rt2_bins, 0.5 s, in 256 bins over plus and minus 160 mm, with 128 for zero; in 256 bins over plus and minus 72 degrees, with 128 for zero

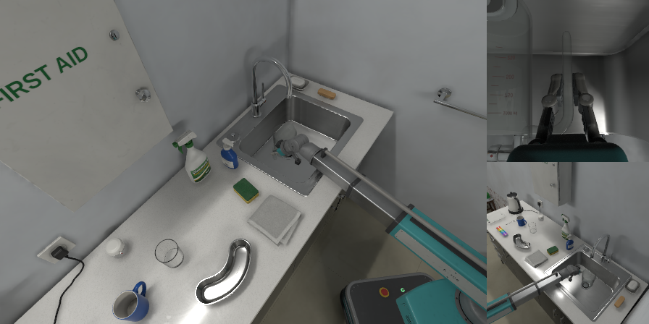R 805 533 829, 43 48 -76, -77 63 -4, 9. Camera 2 668 1864, 60 2 -80, -10 -99 -10

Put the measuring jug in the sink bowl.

0 128 128 129 128 128 128 149
